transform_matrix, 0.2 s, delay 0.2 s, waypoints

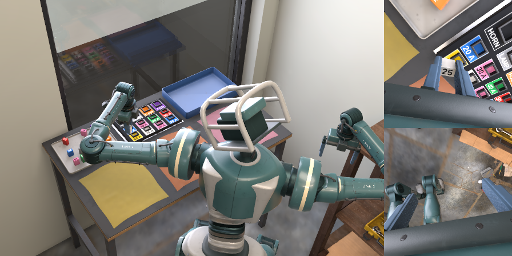R 327 -321 153, 0 0 -100, -1 -100 0, 110. L 267 533 85, 0 0 -100, 100 10 0, 22. Base. Camera -1021 -112 1493, 69 19 -70, 30 -95 3
right matrix: 1.000 -0.008 0.001 0.327 -0.008 -1.000 0.004 -0.321 0.001 -0.004 -1.000 0.153; gripper: 0.110
left matrix: -0.098 0.995 0.003 0.267 0.995 0.098 -0.001 0.533 -0.001 0.003 -1.000 0.085; gripper: 0.022
base: 0.000 0.000 0.000

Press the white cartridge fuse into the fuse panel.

right matrix: 1.000 0.000 0.000 0.327 0.000 -1.000 0.000 -0.321 0.000 0.000 -1.000 0.153
left matrix: 0.015 1.000 0.003 0.280 1.000 -0.015 -0.001 0.526 -0.001 0.003 -1.000 0.085; gripper: 0.000
